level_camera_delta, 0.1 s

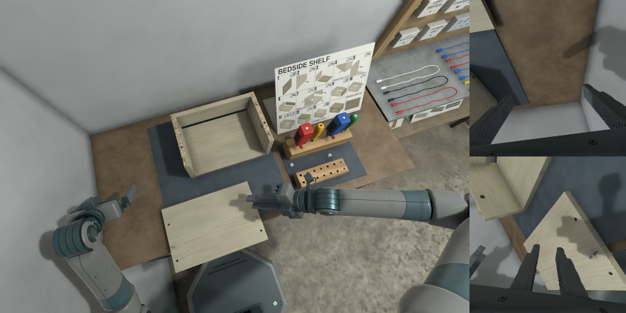R 68 831 136, -77 63 9, 52 71 -47, 30. L -405 772 150, -18 82 55, -95 0 -32, 128. Base. Camera 1810, 0 94 35, 100 0 0

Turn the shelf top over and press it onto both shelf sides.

R492518427511487522500 L500500500 B500500500
